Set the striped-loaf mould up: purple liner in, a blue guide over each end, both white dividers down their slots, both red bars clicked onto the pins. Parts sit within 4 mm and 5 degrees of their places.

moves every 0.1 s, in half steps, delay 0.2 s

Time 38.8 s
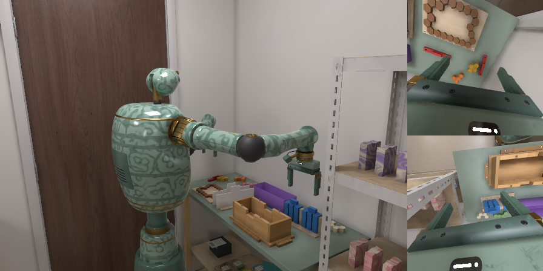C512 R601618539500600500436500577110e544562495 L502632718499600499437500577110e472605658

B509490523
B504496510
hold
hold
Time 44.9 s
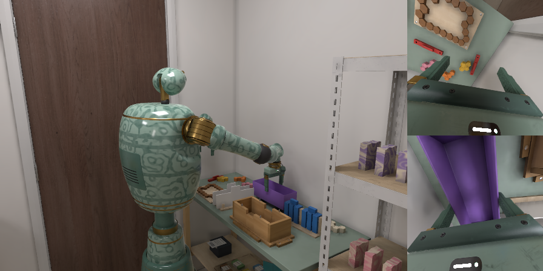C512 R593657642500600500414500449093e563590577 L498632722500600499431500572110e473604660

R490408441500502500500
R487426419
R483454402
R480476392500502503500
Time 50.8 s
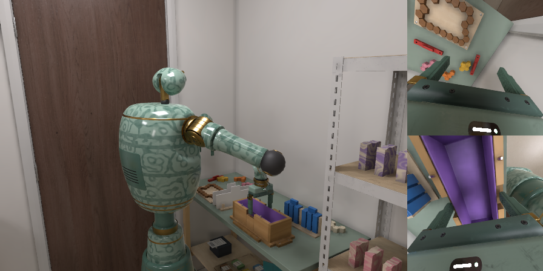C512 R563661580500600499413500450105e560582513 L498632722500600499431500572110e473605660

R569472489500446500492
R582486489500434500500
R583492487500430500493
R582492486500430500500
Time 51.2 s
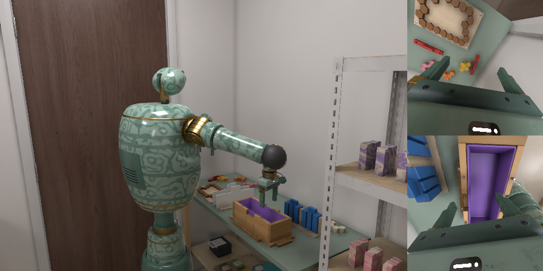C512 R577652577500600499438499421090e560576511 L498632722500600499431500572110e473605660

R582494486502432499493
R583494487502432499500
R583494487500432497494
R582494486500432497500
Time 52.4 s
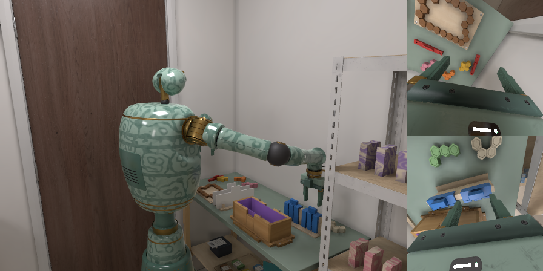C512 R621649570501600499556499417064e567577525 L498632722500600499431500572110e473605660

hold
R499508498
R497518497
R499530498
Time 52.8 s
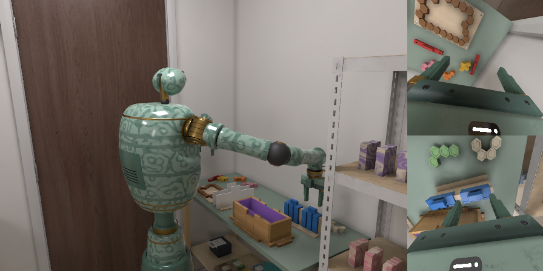C512 R621649570501600499556499417064e567577525 L498632722500600499431500572110e473605660

R499538498503500500500
R497534500
R497522500
R500512500
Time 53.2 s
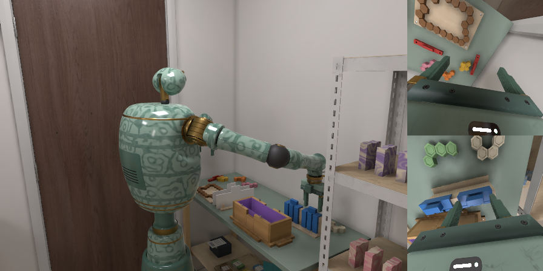C512 R621657570501600500556500417064e567581527 L498632722500600499431500572110e473605660

R500504500499500498466
hold
R499500498500500500500
hold
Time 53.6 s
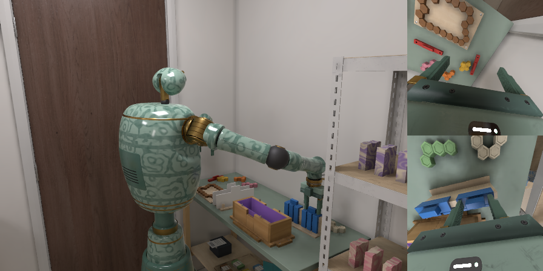C512 R621659570501600500556499417041e567581527 L498632722500600499431500572110e473605660

R500498500
R500486500
R500472500
R500450500
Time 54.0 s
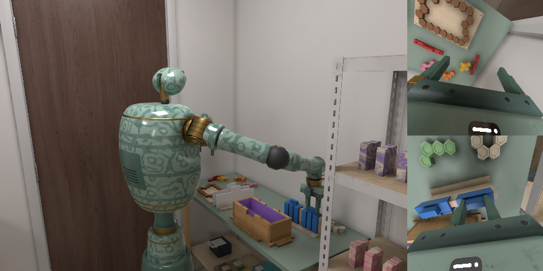C512 R621658570501600500556500417039e567581527 L498632722500600499431500572110e473605660

R498432501
R497414500
R495406497500504500500
R477424488500526503500
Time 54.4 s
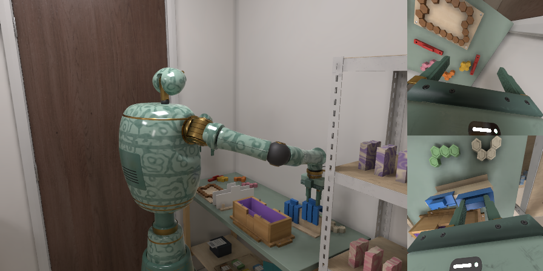C512 R621644570501600500556499417039e567575523 L498632722500600499431500572110e473605660

R456450479500550503500
R445474475501560502500
R443490472501562502500
R443498472500562503500
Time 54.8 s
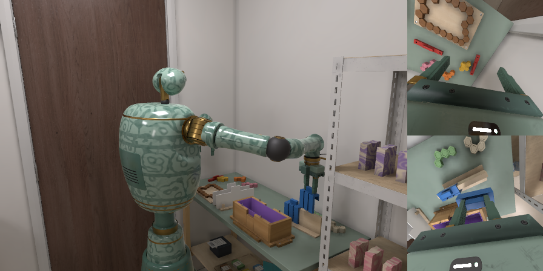C512 R613632566501600500528500404039e563569514 L498632722500600499431500572110e473605660

R444500474500562503500
R444500474500564503500
R441498474500564503500
R443498472501562502500
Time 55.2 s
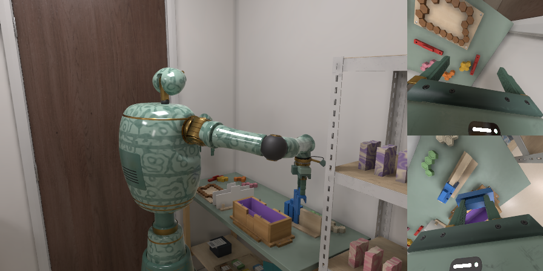C512 R601632560500600500481500402039e557564504 L498632722500600499431500572110e473604660

R444498474501562502500
R445500475501562502500
R447500474501560502500
R452502477500554503500
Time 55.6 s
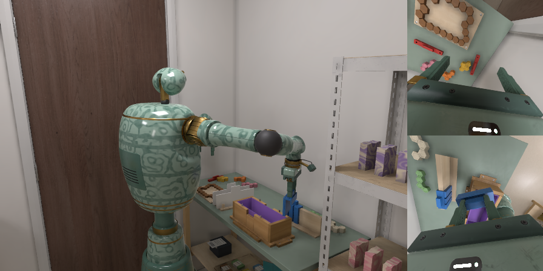C512 R588632555500600501438501422039e550558496 L498632722500600499431500572110e473604660

R461506481498544501500e478490480
R471510488500532500500
R484510493501520502500
R491506495
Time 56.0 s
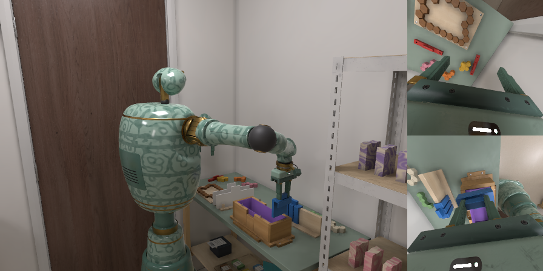C512 R580634551501600502415501447039e545554491 L498632722500600499431500572110e473604660

R496502498500502500500
hold
R500498500
hold
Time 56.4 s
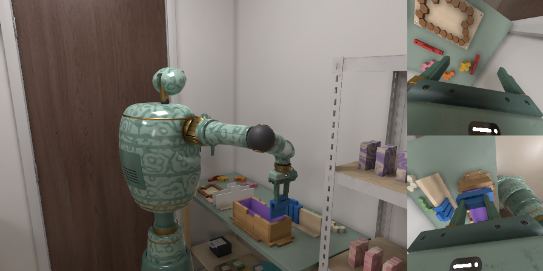C512 R579635550500600502413501451039e545554491 L498632722500600499431500572110e473605660

hold
R500508503
R500516506497500500500
R498520504
R498522501
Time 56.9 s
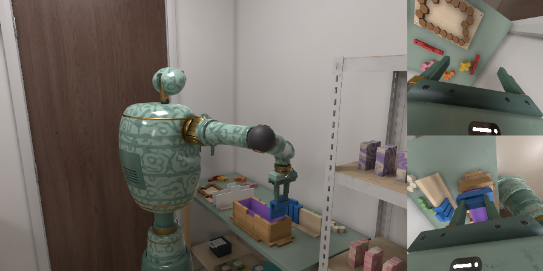C512 R579637551500600501413500451039e546555492 L498632722500600499431500572110e473605660

R500534500
R500546497
R500552497
R499550498
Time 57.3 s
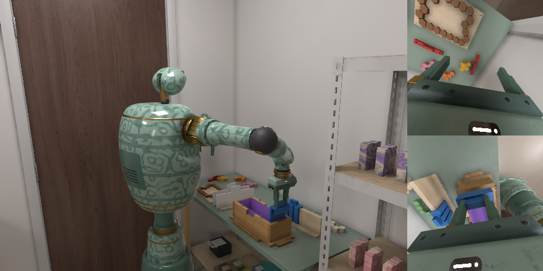C512 R579643551500600500413500451039e548556493 L498632722500600499431500572110e473605660

R500542497
R499534498
R500526500
R500520500
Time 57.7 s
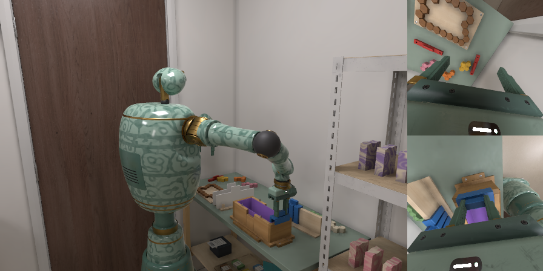C512 R579654550500600501413500451039e551560496 L498632722500600499431500572110e473605660

R499510498
hold
hold
R500500500500500500513
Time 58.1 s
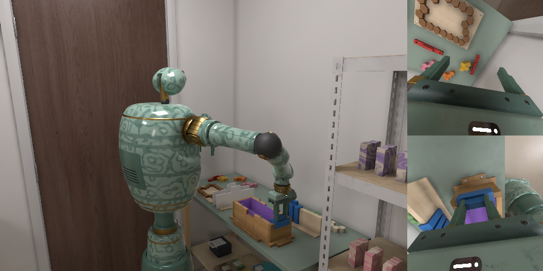C512 R579658550500600501413500451039e552562497 L498632722500600499431500572110e473605660

hold
hold
hold
R497492500
R497480500
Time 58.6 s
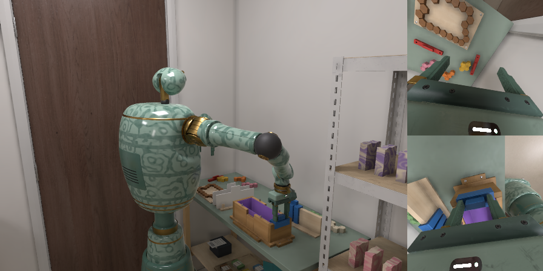C512 R579658550500600500413500451052e552562497 L498632722500600499431500572110e473605660

R504464507
R513452518
R528454542500498500496
R542468569500496500500
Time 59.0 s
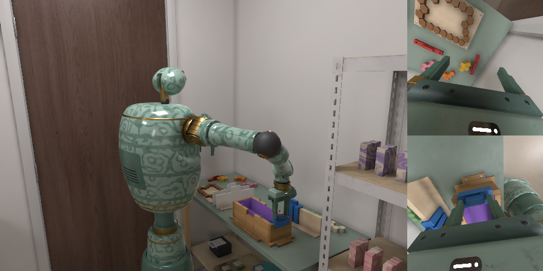C512 R580652551500600501413500451052e551560496 L498632722500600499431500572110e473605660

R553484586500494500497
R556494589499494498500
R556496589499494498497
R556498589e543532586
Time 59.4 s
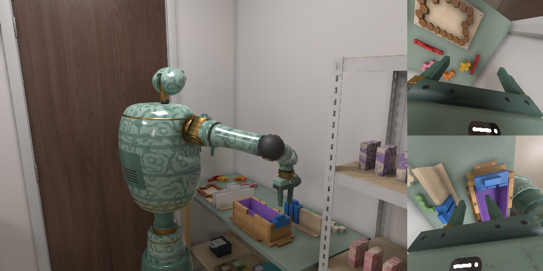C512 R590646567500600500415500448045e560569508 L498632722500600500431500572110e473605660

R552502584500496497500
R545506572500494497500
R534510553
R523514533
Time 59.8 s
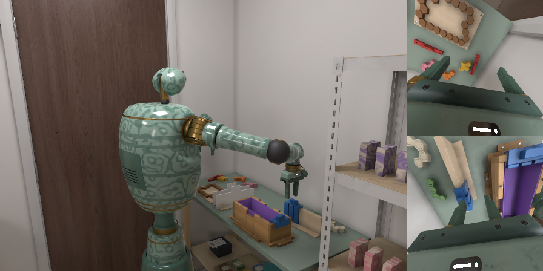C512 R601646586500600500417500445042e568575526 L498632722500600500431500572110e473605660

R511512517500500497497
hold
R500500500
hold
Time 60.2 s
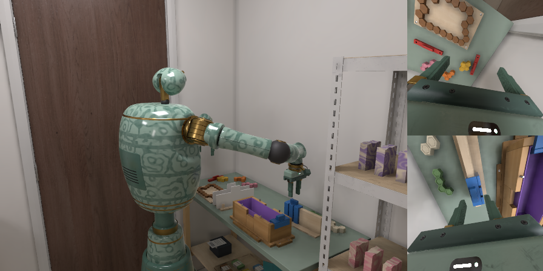C512 R606649592501600500417500444039e569577532 L498632722500600499431500572110e473605660

hold
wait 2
R500508500
R502520499500498500500
R502532499
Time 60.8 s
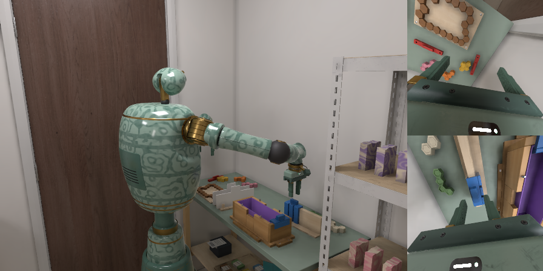C512 R606649592501600500417501444039e569577532 L498632722500600499431500572110e473605660

R502540499
R499534498
R497524500
R500512500
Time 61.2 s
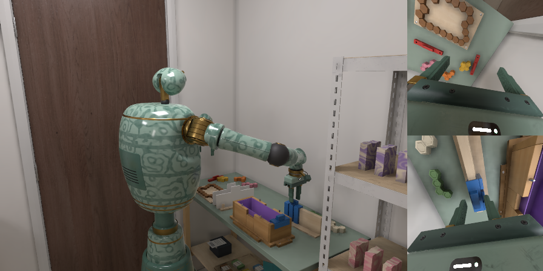C512 R606657592501600500418500443039e569581534 L498632722500600499431500572110e473605660

R500506500500500500469
hold
hold
R499498498
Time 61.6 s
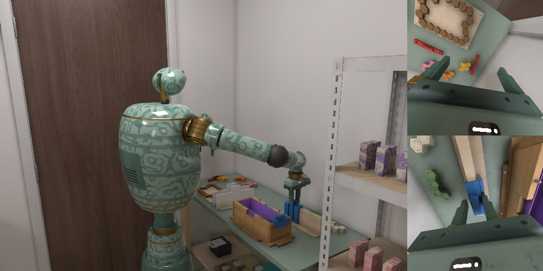C512 R606659592501600500418500443018e569582535 L498632722500600499431500572110e473605660

R499496498
R500484500
R500470500
R500448500
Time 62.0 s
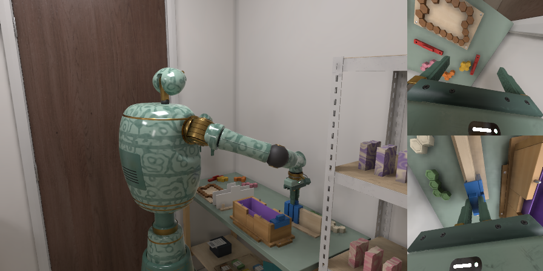C512 R606658592501600500418500443015e569582534 L498632722500600499431500572110e473605660

R500428500
R497410500500498500500
R487404503500492500500
R458426512498470501500
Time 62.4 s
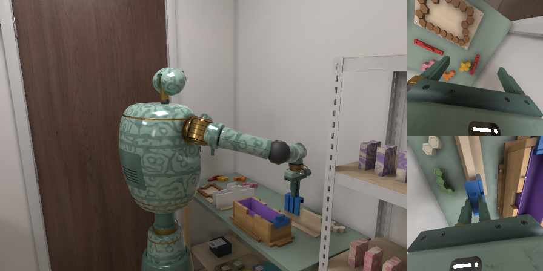C512 R606646592501600500418501443015e569577532 L498632722500600499431500572110e473605660

R426456520498448501500
R410478523500438503500
R406492524500436503500
R407498526498434501500
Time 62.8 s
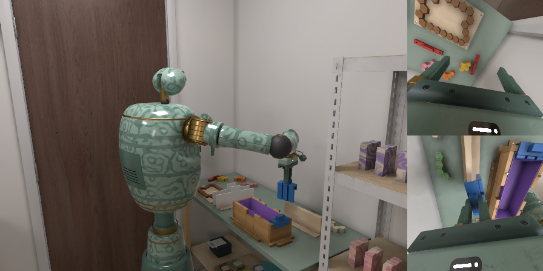C512 R595633595501600500436501423015e569571529 L498632722500600499431500572110e473605660

R407500526498434501500
R406500524500434503500
R406498524500434503500
R407498526498436501500
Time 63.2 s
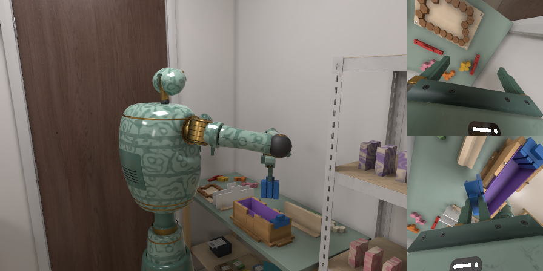C512 R572632601501600499487499401015e570571530 L498632722500600499431500572110e473605660

R410500526498438501500
R419504521498444501500e509496542
R433506517498454501500e507500539
R452508511500468500500e503506529
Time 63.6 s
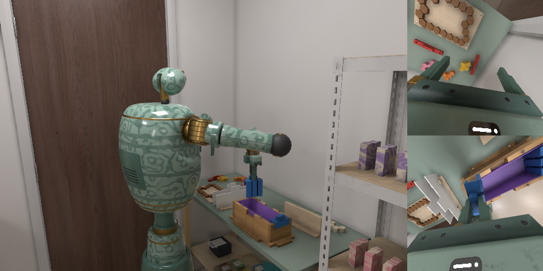C512 R555632606501600498529498404015e571571536 L498632722500600499431500572110e473605660

R470512507500480500500
R487508503500490500500
hold
hold
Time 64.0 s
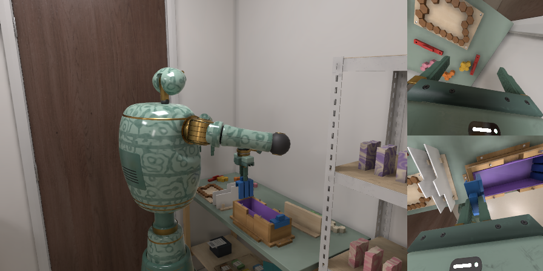C512 R546635609502600498549497413015e572572543 L498632722500600499431500572110e473605660

R500508497504502502500
R502518496
R500520497503500500500
R500522500
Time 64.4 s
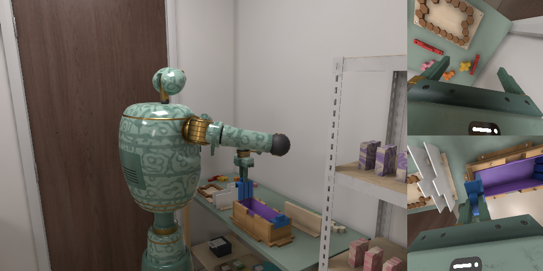C512 R546637608501600500549499413015e572573542 L498632722500600499431500572110e473605660

R500534500
R498546501
R498552501
R498552501
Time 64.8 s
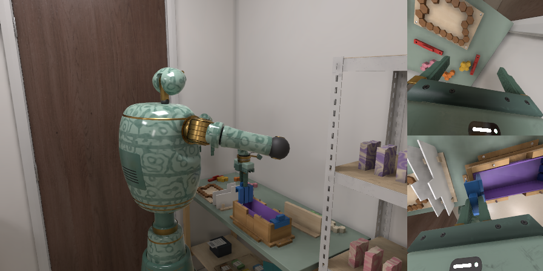C512 R546645609501600500549500413015e571577542 L498632722500600499431500572110e473605660

R497544500
R499534498
R500526500
R499522498
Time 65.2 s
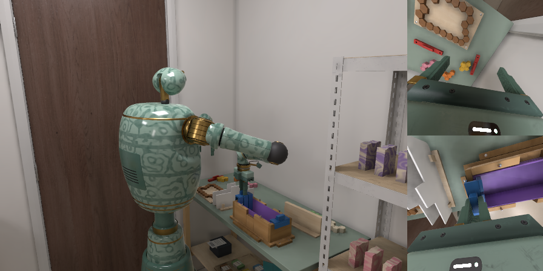C512 R546654609501600500549500413015e570582543 L498632722500600499431500572110e473605660

hold
R500502500
hold
hold
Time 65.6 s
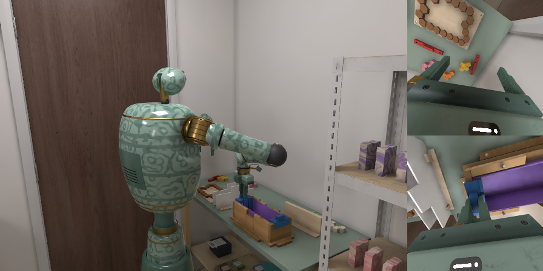C512 R546658609501600500549500413015e569584543 L498632722500600499431500572110e473605660

R500498500
hold
hold
hold
R499500498500500500513
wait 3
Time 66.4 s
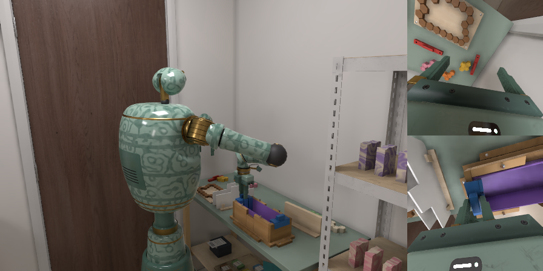C512 R546658609501600500549500413028e569584543 L498632722500600499431500572110e473605660

R500498500
R500490500
R498480501
R498464504
R496450511500502500500
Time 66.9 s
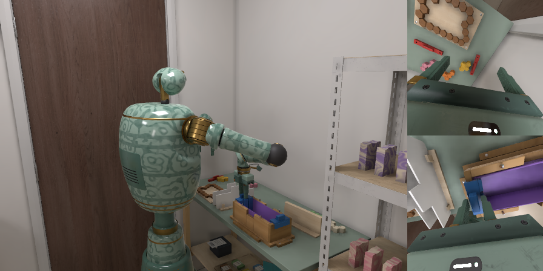C512 R546656609501600500549500413028e570583543 L498632722500600499431500572110e473605660

R490452535500504500500
R481462565500506500500
R478478583500510500500
R477492587500510500500
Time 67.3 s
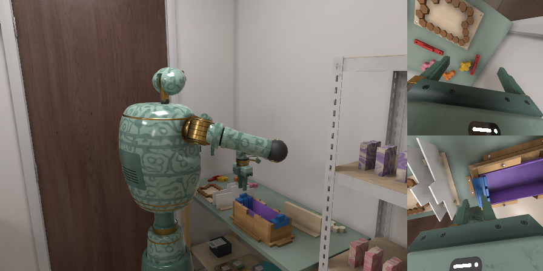C512 R545647614501600501547500412028e571580546 L498632722500600500431500572110e473605660

R479500578500508500500
R480504564503506500497
R486508546503504500500
R493512526502504499500
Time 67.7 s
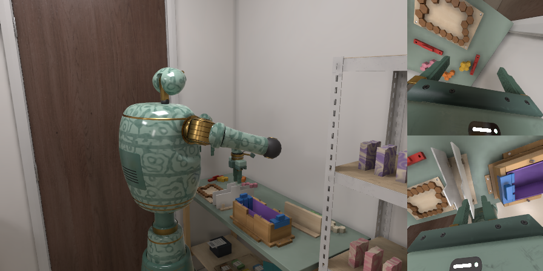C512 R540646634501600501541500409025e568583568 L498632722500600499431500572110e473605660

R496508511
R497504503500500500500
hold
hold
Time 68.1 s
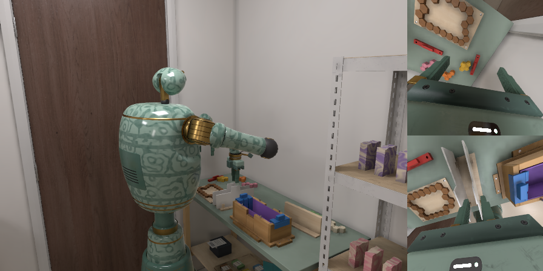C512 R539648638501600501539500408025e567584572 L498632722500600499431500572110e473605660

R502510499
R502522499
R500536500
R500544500
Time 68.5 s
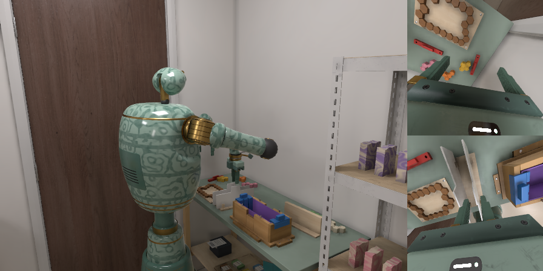C512 R539650638501600501539500408025e566585572 L498632722500600499431500572110e473605660

R500538500
R500528500
R500516500
R499506498500500500475
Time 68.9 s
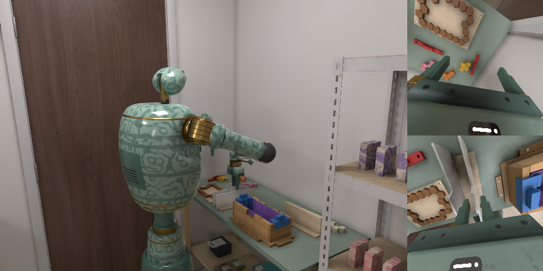C512 R539658638501600500539500408025e565589572 L498632722500600499431500572110e473605660

hold
hold
hold
R500496500
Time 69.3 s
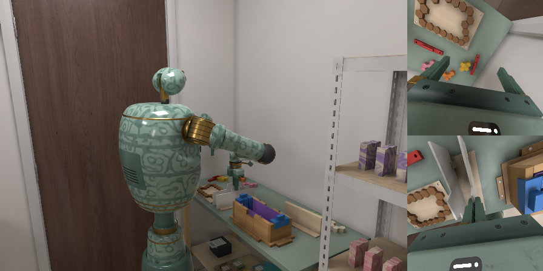C512 R539660638501600500539500408003e564590572 L498632722500600499431500572110e473605660

R500486500
R500470500
R499446498
R500426497
R504408492500506500500
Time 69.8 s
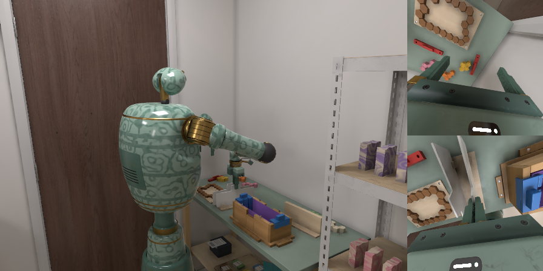C512 R539656638501600501539500408003e565589572 L498632722500600499431500572110e473605660

R509400482500514500500
R518406462500528500500
R528420443498542501500
R536450425498554501500
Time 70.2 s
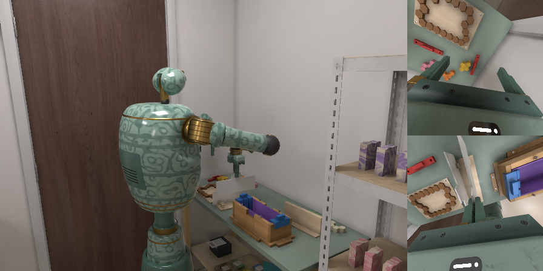C512 R541635635501600501532501405003e570576567 L498632722500600499431500572110e473605660

R542480416498564501500
R542496410498568501500
R542500410498568501500
R543500412498566501500
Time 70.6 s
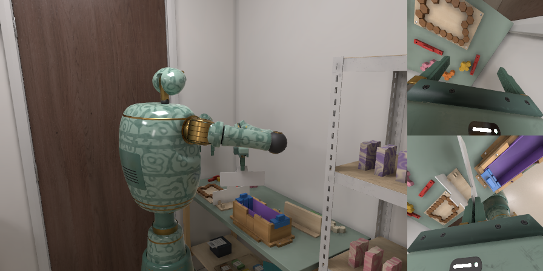C512 R547626621501600501496501400003e572574553 L498632722500600499431500572110e473605660

R543500412500566500500
R542502413499566498500
R540504414498564501500
R535512424500556500500
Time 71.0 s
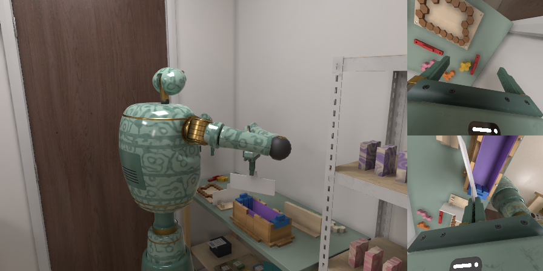C512 R558626599501600501442502419003e568572524 L498632722500600499431500572110e473604660

R530520436499546498500
R519524461499530498500
R509524482500514500500
R502516493500506500500
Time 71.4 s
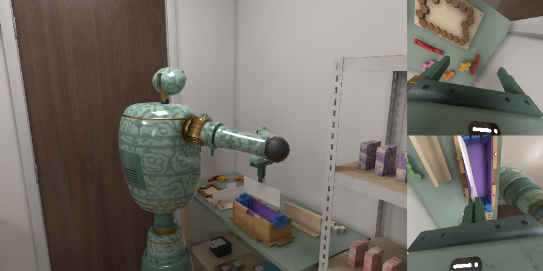C512 R566629583501600501415501447003e562569511 L498632722500600499431500572110e473605660

hold
hold
hold
R499508498498498501500
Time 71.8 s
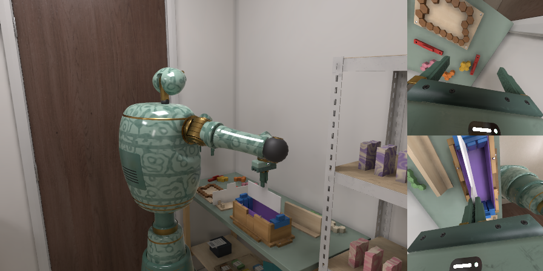C512 R566632582501600501413501451003e561569510 L498632722500600499431500572110e473605660

R497518497
R499522498
R499522498
R499532498
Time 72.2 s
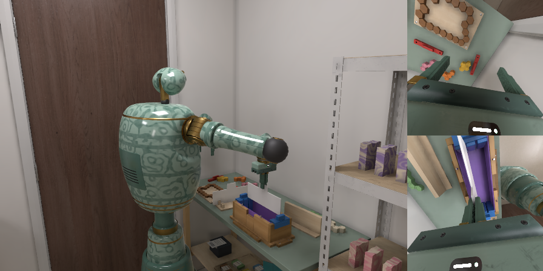C512 R566635581500600500413500450003e561570510 L498632722500600499431500572110e473605660

R498546501
R500556500
R499560498
R499558498
